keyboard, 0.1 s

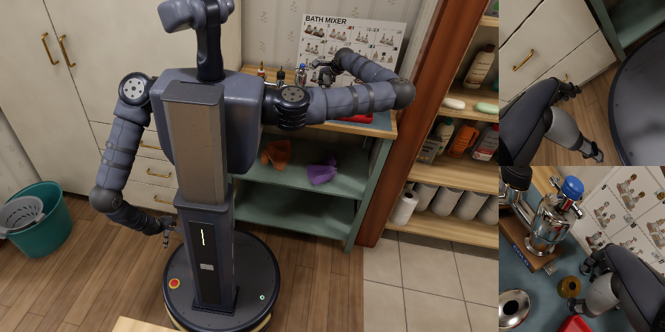R 325 760 1289, 0 100 0, -16 0 99, 33, tips 15 14 124, 15 80 126, 6 44 74, -10 40 66, -21 39 59. L -334 1264 901, 0 100 0, -16 0 -99, 96, tips 15 12 123, 21 -106 124, 4 -106 125, -13 -107 122, -28 -104 102. Base. Camera 1673, 1 68 73, 100 -1 0

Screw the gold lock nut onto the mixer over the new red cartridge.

R> f3
